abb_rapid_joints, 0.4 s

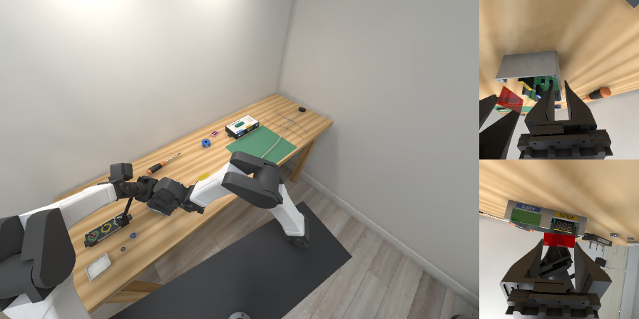R joints 48 31 109 -17 99 -2, 441 79 67, 67 50 -54, -66 74 -12, 59. L joints 16 34 97 19 72 -27, 511 134 35, 37 -43 -82, 75 66 -1, 20. Camera 22 -38 703, 57 -32 -76, -49 -87 0
T_ROB_R: MoveAbsJ [47.9,30.9,109.2,-16.7,99.2,-2.5], vmax, fine, tool0;
T_ROB_R: g_MoveTo 58.9;
T_ROB_L: MoveAbsJ [16.3,34.0,96.8,19.2,72.3,-27.2], vmax, fine, tool0;
T_ROB_L: g_MoveTo 20.3;

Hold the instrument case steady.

T_ROB_R: MoveAbsJ [47.9,30.9,109.3,-18.0,99.0,-2.4], vmax, fine, tool0;
T_ROB_R: g_MoveTo 55.3;
T_ROB_L: MoveAbsJ [16.3,34.1,97.2,18.4,72.4,-27.2], vmax, fine, tool0;
T_ROB_L: g_MoveTo 0.0;
